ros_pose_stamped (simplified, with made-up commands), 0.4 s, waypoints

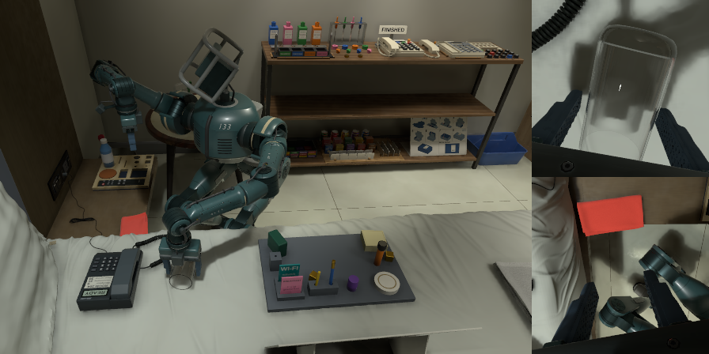R 362 -169 813, 1 0 -100, -66 -75 -1, 50. L 601 227 616, -5 -3 -100, -45 89 0, 79. Base. Camera 1192 797 1547, -72 -37 -59, -48 87 4
right_pose: {position: {x: 0.3620, y: -0.1694, z: 0.8128}, orientation: {x: -0.935, y: 0.355, z: -0.007, w: 0.000}}
right_gripper: {position: 0.0496}
left_pose: {position: {x: 0.6012, y: 0.2273, z: 0.6162}, orientation: {x: 0.230, y: -0.973, z: 0.008, w: 0.026}}
left_gripper: {position: 0.0794}
base: {forward: 0.0000, left: 0.0000, turn_left: 0.000}

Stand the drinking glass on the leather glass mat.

left_pose: {position: {x: 0.6014, y: 0.2273, z: 0.6134}, orientation: {x: 0.230, y: -0.973, z: 0.008, w: 0.025}}
